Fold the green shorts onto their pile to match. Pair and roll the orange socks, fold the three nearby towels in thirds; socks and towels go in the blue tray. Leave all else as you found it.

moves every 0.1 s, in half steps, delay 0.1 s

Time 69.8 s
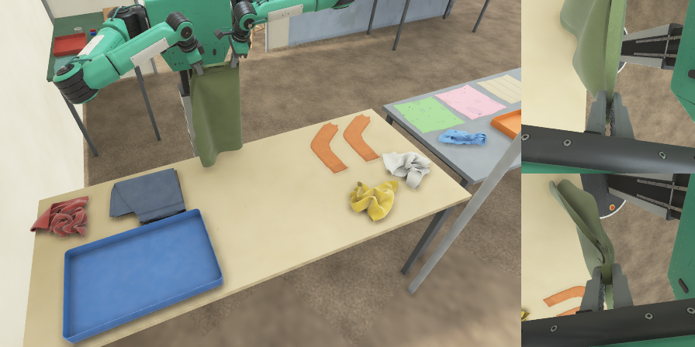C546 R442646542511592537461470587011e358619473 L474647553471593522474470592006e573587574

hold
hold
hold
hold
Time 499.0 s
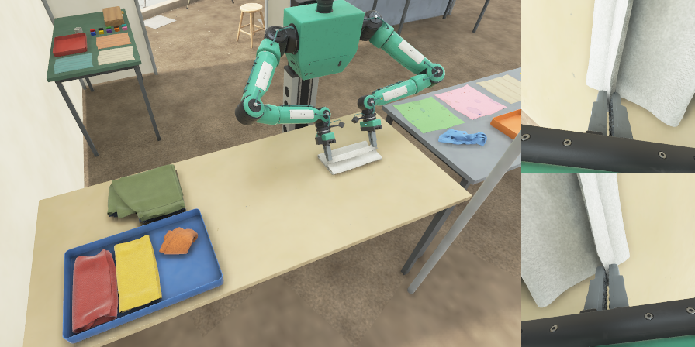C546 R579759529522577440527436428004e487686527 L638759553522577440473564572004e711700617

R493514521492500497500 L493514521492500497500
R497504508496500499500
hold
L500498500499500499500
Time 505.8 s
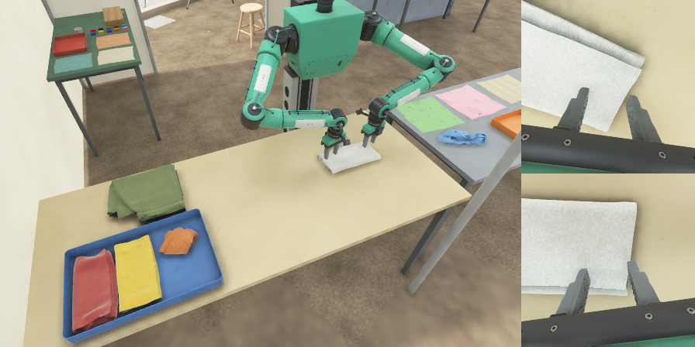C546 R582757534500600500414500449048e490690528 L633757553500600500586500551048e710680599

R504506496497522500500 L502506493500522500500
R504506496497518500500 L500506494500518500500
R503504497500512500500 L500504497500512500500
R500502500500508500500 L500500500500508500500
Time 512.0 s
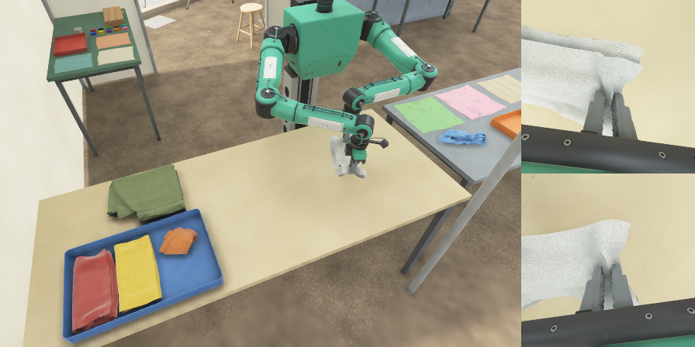C546 R592727479500600501505501400011e508668518 L590727524501600500495500600011e672673568

R512498472499468499500 L461500465499466501500e452496479
R512498472500466500500 L461498462499466501500e448500481
R510498473499468501500 L461500462500468500500
R510498479497472500500 L465500467500472500500
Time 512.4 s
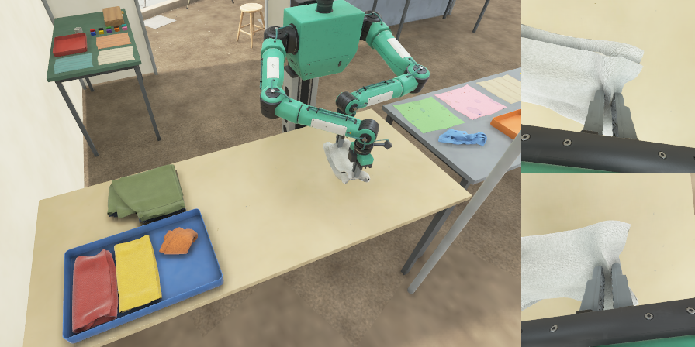C546 R595727473500600501529501404011e513667517 L582727516501600500471500596011e661672564

R507496487499482499500 L479500481499482501500
hold
hold
hold
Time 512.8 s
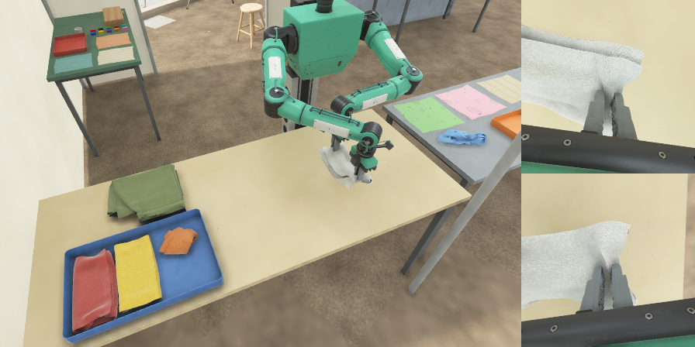C546 R595727471500600501536501407010e514667517 L579727513500600499464501593011e657673563

hold
hold
B500498500
R500498503 B501494500
B501489500
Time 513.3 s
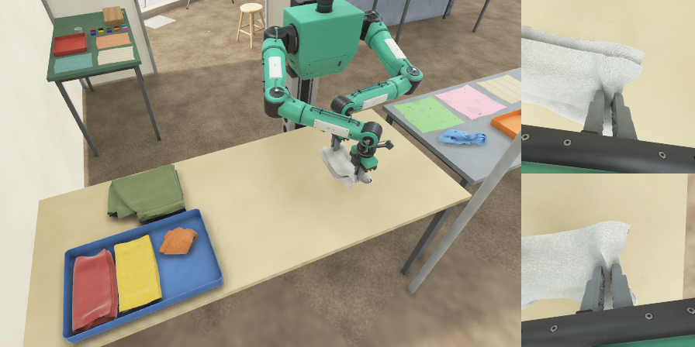C546 R595727470500600500536500407010e513667517 L578727513500600499464501593011e656673563

B502483500
B503477500
B503472500
B503468500
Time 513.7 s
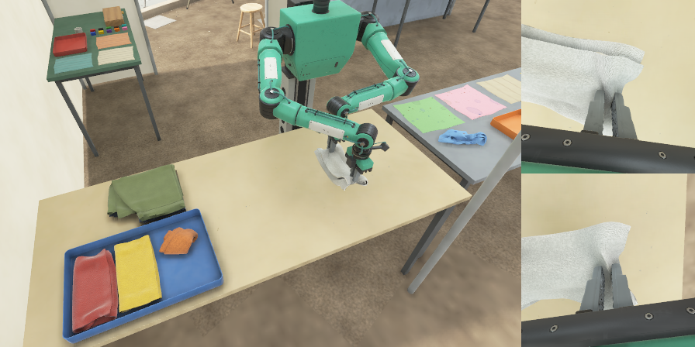C546 R588727467500600500536500407010e505667513 L571727509500600499464501593011e648673559

B504464500
B505459500
B505455499
B506450499
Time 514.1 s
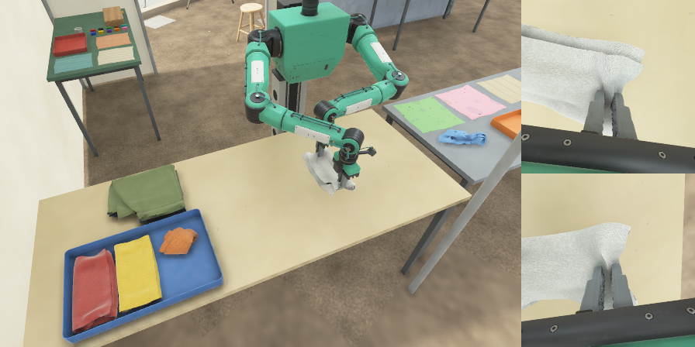C546 R570727459500600500536500407010e489667505 L554727501500600499464501593011e632673551

B506446500
B506444500
B507440499
B508437499
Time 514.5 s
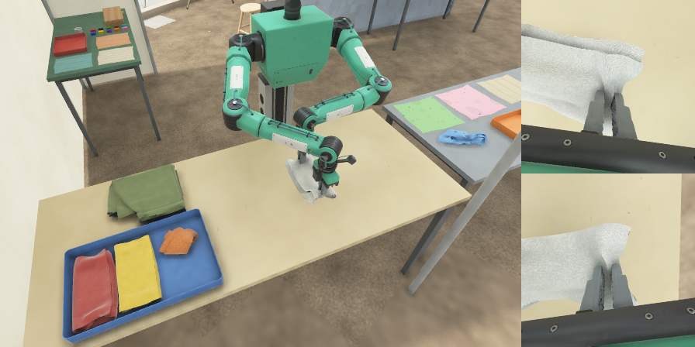C546 R551727449500600501536500407010e467667495 L535727491500600499464501593011e610673540

B508434500
B508431500
B508430500
B508428499
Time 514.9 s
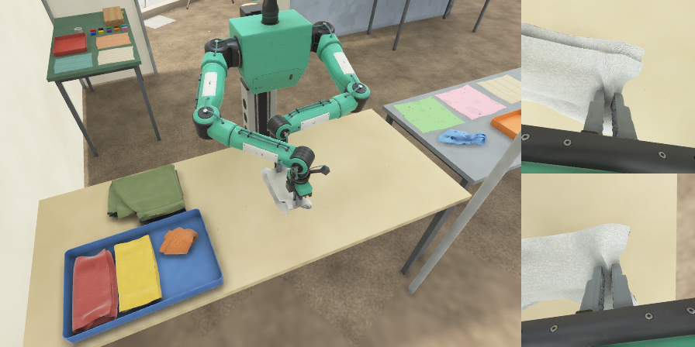C546 R521727435500600501536500407010e440667482 L505727477500600499464501593011e583673527

B508427499
B508427499
B508426500
B508426500
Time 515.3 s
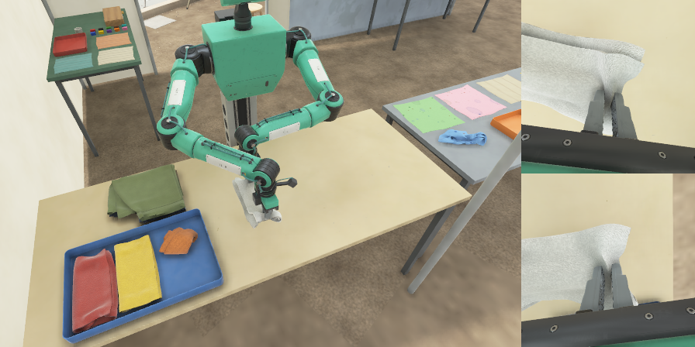C546 R492727421500600501535500406010e411667468 L475727463500600499464501593011e554673513

B509425500
B509426499
B508428499
B508429499
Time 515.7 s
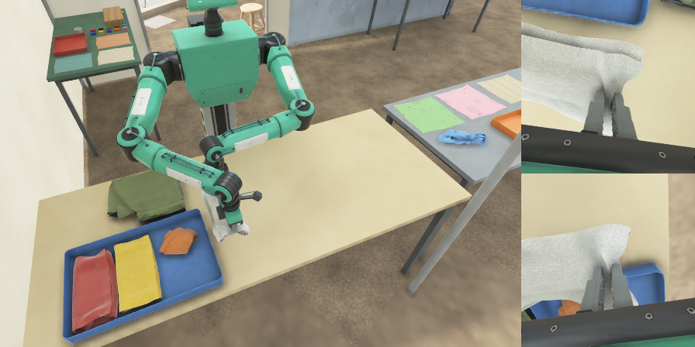C546 R462728406500600501535501406010e381667454 L446727449500600499465501593011e525673499

B508431500
B508432500
B507435500
B507438499
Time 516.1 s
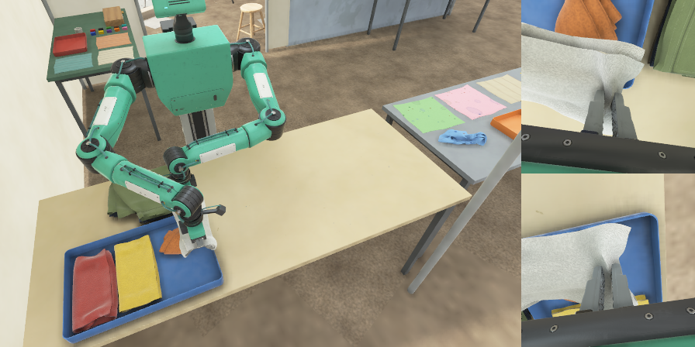C546 R435727394500600501535500406010e355667441 L419727436500600499465501593011e498673486

B507441499
B506444500
B506448500
B505452500
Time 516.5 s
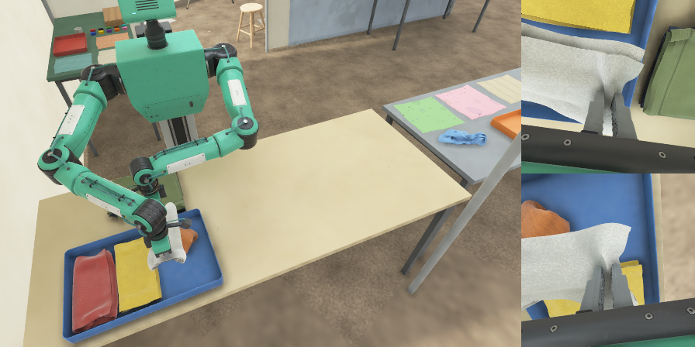C546 R415728384500600501535501406010e333667431 L399727427500600499465501594011e476673475

B505455500
B505460500
B504464499
B503470499
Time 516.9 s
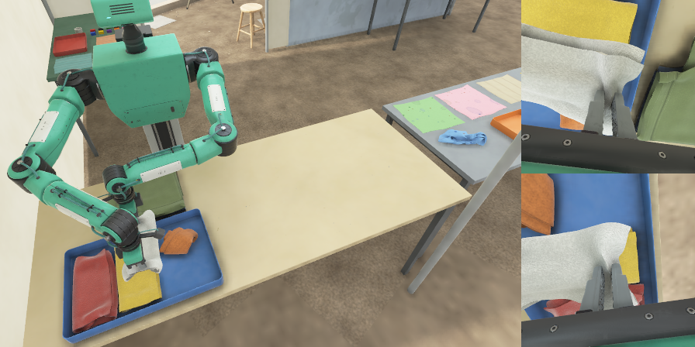C546 R396727375500600501535500406010e316667423 L381727418500600499465501594011e460673467

B503475500
B503480500
B502484500
B501490500
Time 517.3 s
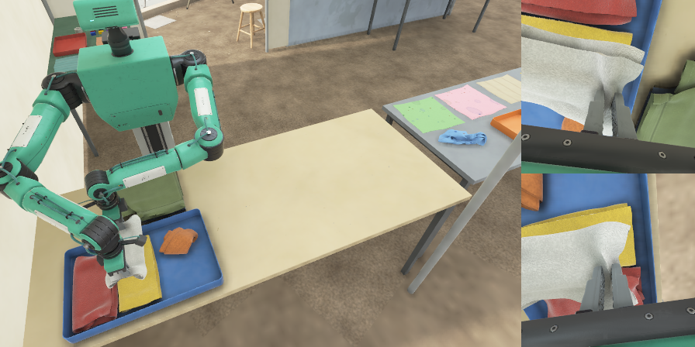C546 R388727371500600501535500406010e308667419 L372727414500600499465501594011e452673463

B500495500
hold
hold
hold
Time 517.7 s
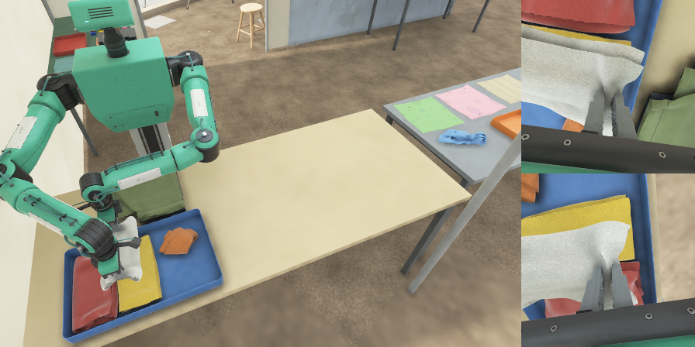C546 R387727371500600500535500406010e306667419 L371727413500600499465501594011e450673463

hold
hold
hold
hold
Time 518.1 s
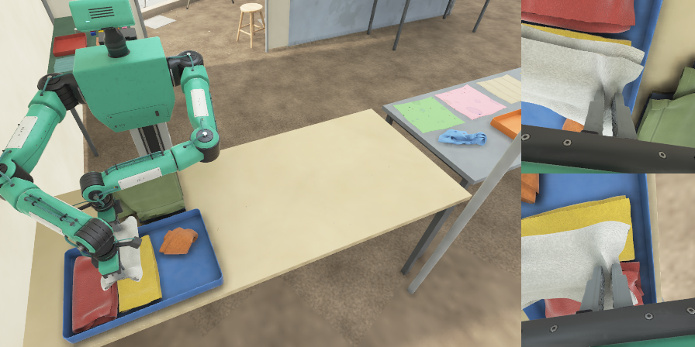C546 R387727371500600501535500406010e306667419 L371727413500600499465501594011e450673463

R504514501 L504514501
R507534502 L507534502
R511558500 L511560500
R513572499 L513576499
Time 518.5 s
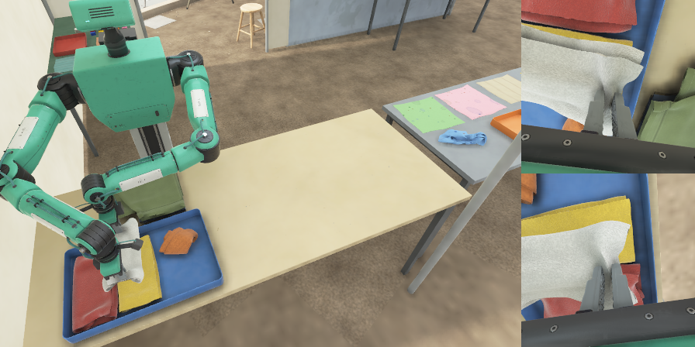C546 R388733371500600501535500406010e309670419 L372732413500600499465501594011e450676464

R513576499 L511582500
R510570499497498500500 L510576502
R506556500 L506560503
R503542503e520518506 L504546504
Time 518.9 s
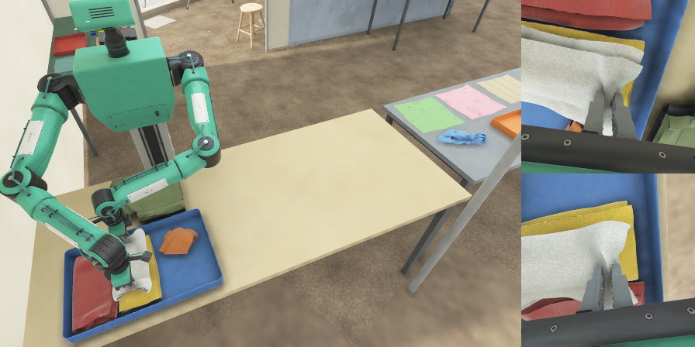C546 R390749370500600500535500406010e313678421 L374748412500600500465500594011e449684466

R500534503e515512505 L501536504
R500528500 L500532503
R501526501 L500530503
R503522503 L501526504e493508501
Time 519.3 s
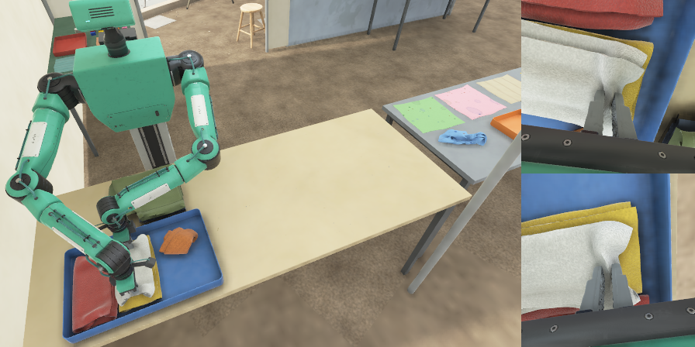C546 R390757370500600500535500406010e315681422 L374757412500600500465501594011e448688467

R501522504 L501524504
R500520503 L501522504
R500518500 L500522506501500501500
R499516499 L500518506
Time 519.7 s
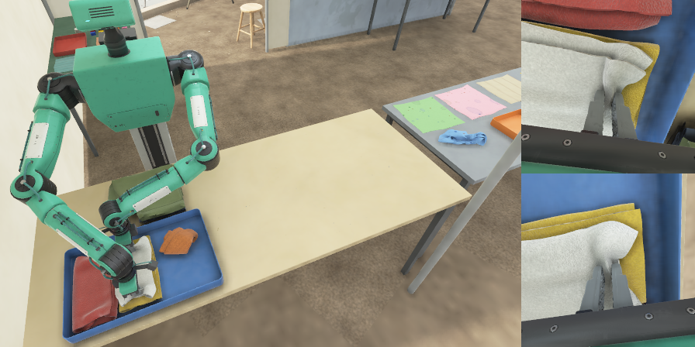C546 R390761370500600500535500406010e316683423 L374761412500600499465501594010e447689467

L501512504
hold
hold
R499506501 L500506506
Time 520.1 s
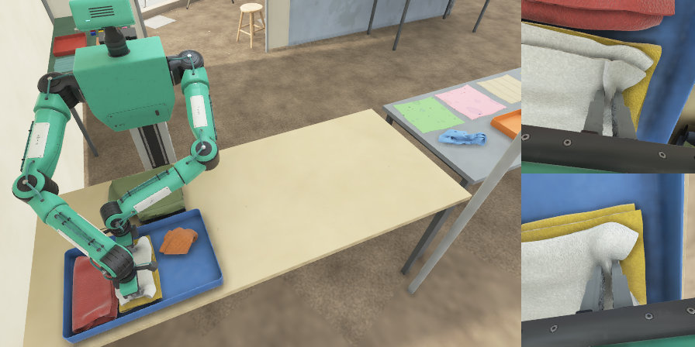C546 R390761370500600500535500406010e317683423 L374761412500600499465501593010e447689468

R497504500 L500504506
R499504499 L500504506
L500504506503500500509
R500504497 L500506508
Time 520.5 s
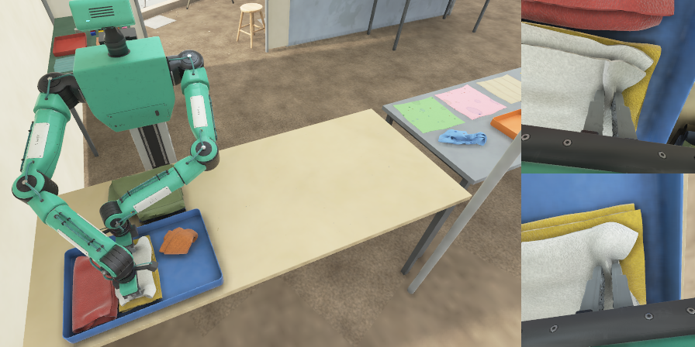C546 R390761370500600500535500406010e317683423 L374761412500600500464500593012e447689467

R500506494500500500510 L498506510500500500510
R502506493 L498506513500500500507
R502506493497500500515 L498504510500500500508
R501504496 L498504513
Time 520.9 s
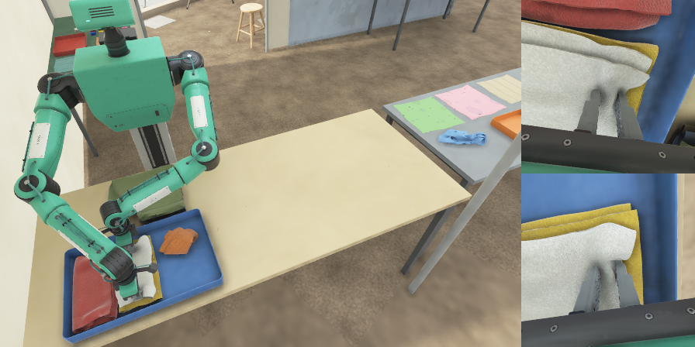C546 R391761368500600500535500406031e318683423 L374761413500600499464501593026e447690468

R501502496500500500509 L497504514503502500514
R503502494 L497506511
R503504494499500501510 L498504510500502500510
R501502496 L498504510
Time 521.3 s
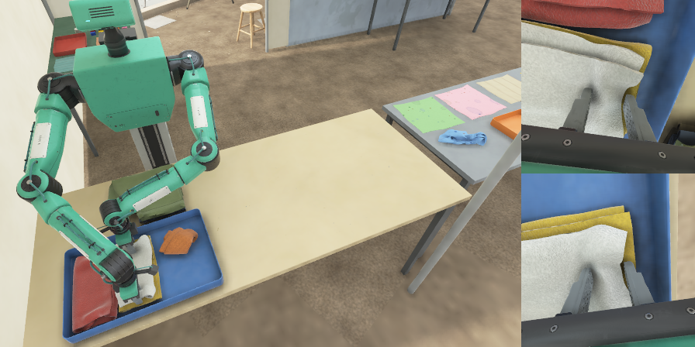C546 R391761367500600500535500406050e321683423 L373761415500600500464500593050e448690468

R501502499 L500504508
R501502499
R500500500 L500502506501500501500
R500488500499500499500 L500490506
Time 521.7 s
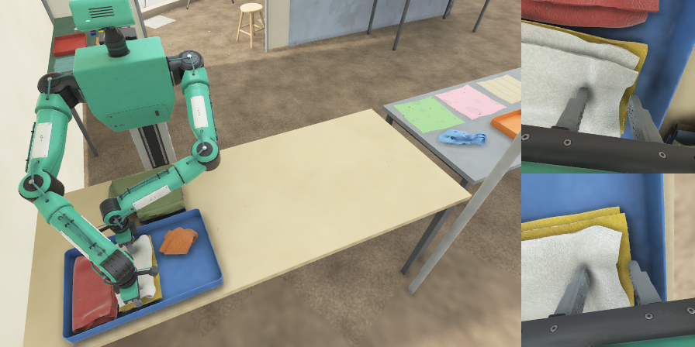C546 R392761366499600500535500406050e322683423 L373761416500600499464501593050e448690468

R500474500 L500476506
R499460501 L501462504
R497448503 L500450503
R486444503 L499444501
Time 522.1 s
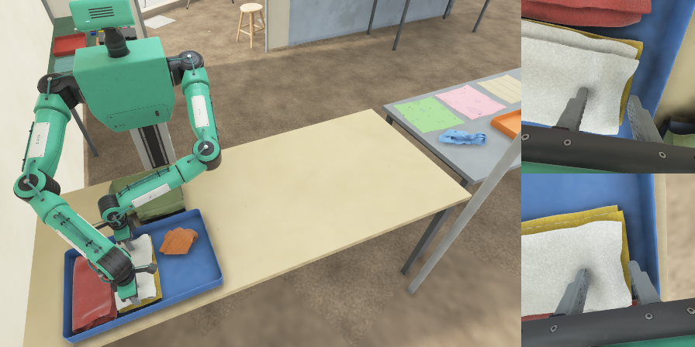C546 R391754366500600500535500406050e318680422 L372754416500600500464500593050e450687467

R472444499e470470490 L496444499e500470489
R455442496 L492442494e495466486
R442440495 L490442493
R436444495 L490446493
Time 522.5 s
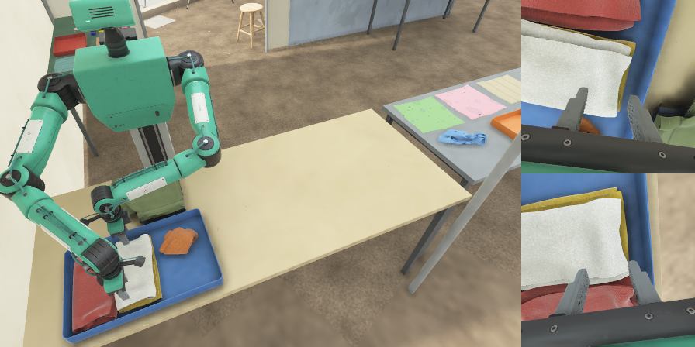C546 R381740365500600499535499406050e307673420 L370740415500600500464500593050e449680465

R439450495 L490452493
R453460495 L493462496
R470474498 L496476499
R486488500 L500486500
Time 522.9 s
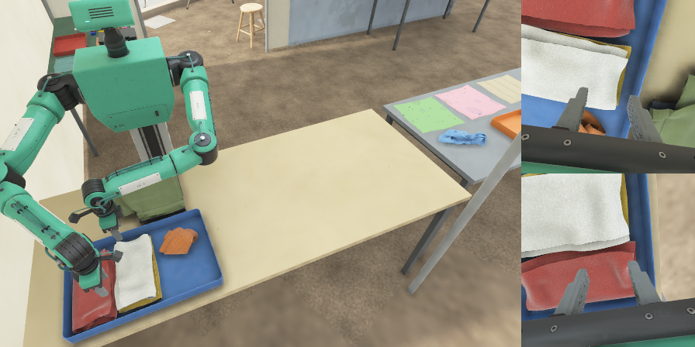C546 R371733364500600500535499406050e297670420 L369733413500600500464500593050e448677463

hold
R501498504
hold
R500500503 L501498504500500500505
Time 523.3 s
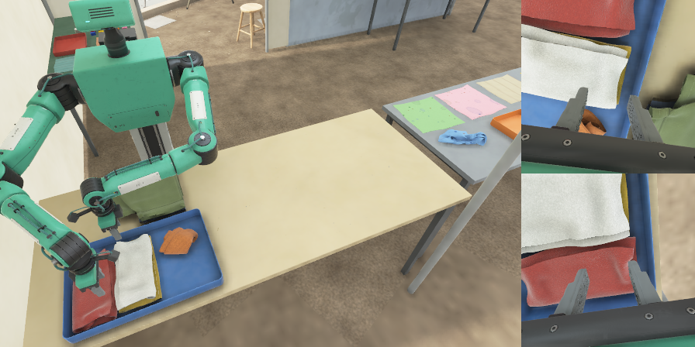C546 R371733364500600500535500406050e296669420 L369733413500600500464500593050e448676463

R494506500 L517496512
R490514496500500500493 L535494522500500500509
R486520494 L553492532
R483524494500500500495 L562488538500500500510
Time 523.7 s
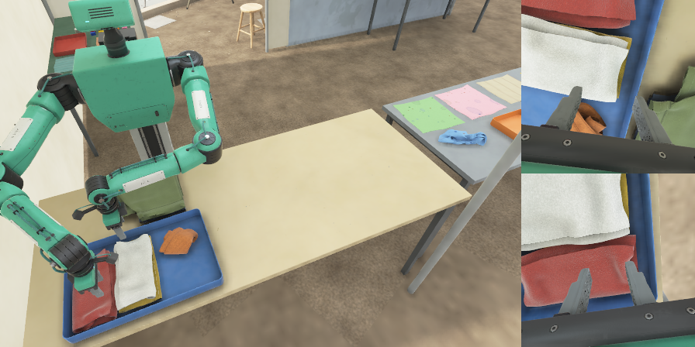C546 R369736362500600500535500406043e296671420 L375732417500600500464500593064e455677465

R479528493 L569486542e573494527
R476532490500500500494 L575488547500500500511e577492531
R475534488 L581488550
R475534488499500501495 L582486551500500500511
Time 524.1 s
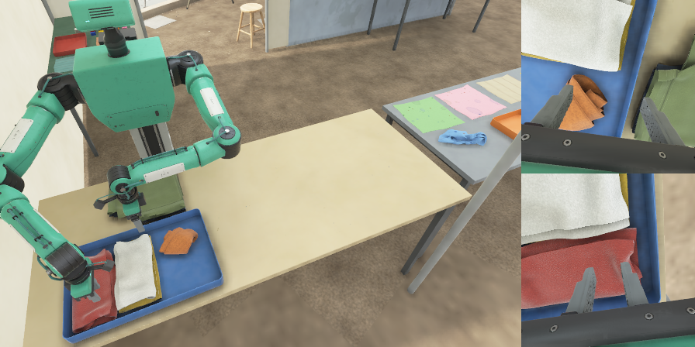C546 R363745359500600500535500406027e294674421 L394729427500600499464501593095e473675472

R478532488e506512503 L581486550
R476534490500500500493e507510502 L578486550503500500508
R478530491 L571488545
R480526491 L563490539501502499506
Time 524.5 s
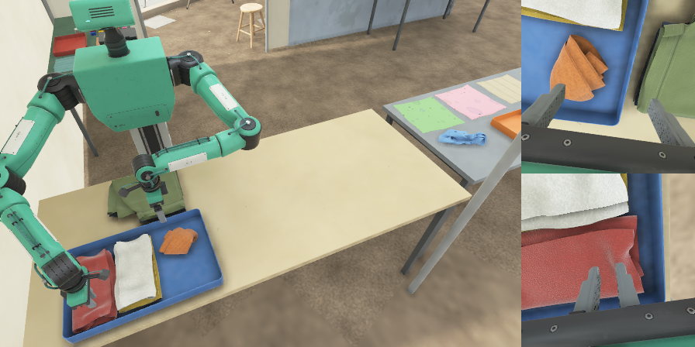C546 R359751357500600500535500407020e294676422 L408727435500600500464500593104e489674482

R485522493 L552490534
R486516494 L542492526500500500500
R492508497 L524494516
L507498507
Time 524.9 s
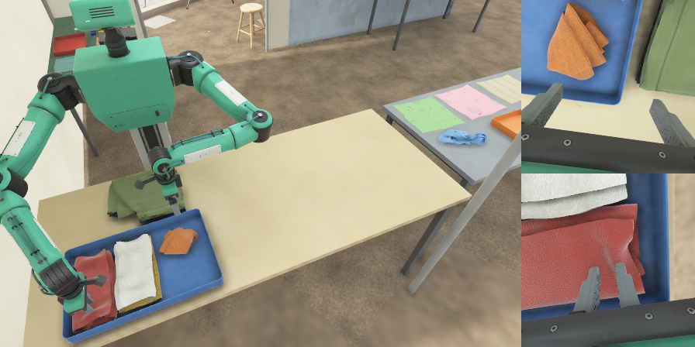C546 R356755355500600500535500406020e294678422 L417726441500600500464500593110e497673489

R500498503
hold
hold
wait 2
R501496504
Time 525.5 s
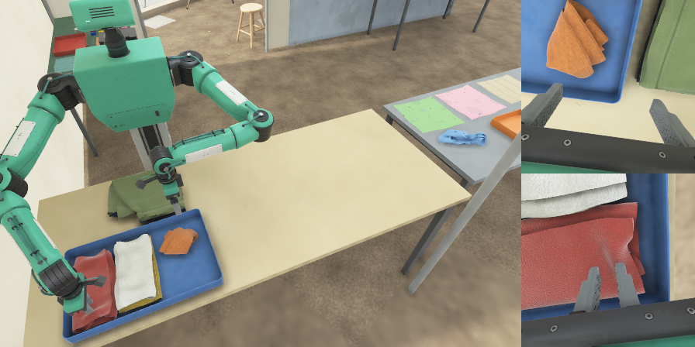C546 R356755355500600500535500407020e294678422 L417726441500600500465500593110e497673489

hold
hold
hold
R503514503
R504532504
